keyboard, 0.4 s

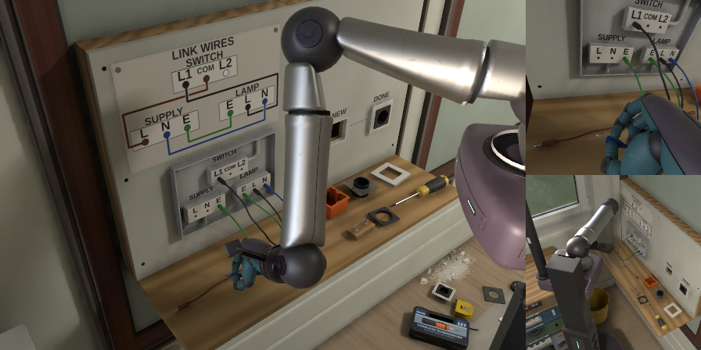R -56 719 668, -47 88 6, -6 -10 99, 0, tips 19 36 106, 19 55 107, 6 45 63, -10 43 56, -22 42 51. Base. Camera 802, 0 57 82, 100 0 0

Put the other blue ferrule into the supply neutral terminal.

> a1 r19 w23 i5 e16 l1 thumb 0 -3 1 index 0 2 1 ring 0 2 -1
